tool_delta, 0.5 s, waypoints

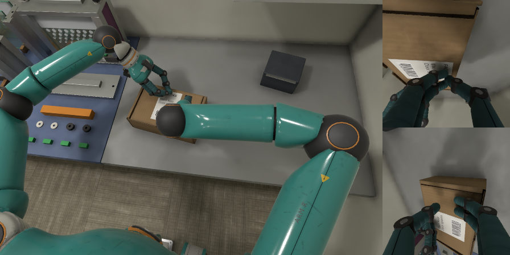R -68 626 338, 3 85 52, -26 51 -82, 26, tips 0 -20 145, 12 23 148, -12 22 147. L -136 629 434, 55 82 -17, 31 -1 95, 0, tips 0 5 144, 12 -4 146, -12 -3 146. Base. Camera 1505, -8 90 42, 100 8 0

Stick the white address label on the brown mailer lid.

R500500501500500500507t500500500i500517503m500497499 L504502504500500500500t500498499i500503500m500501500 B500500500
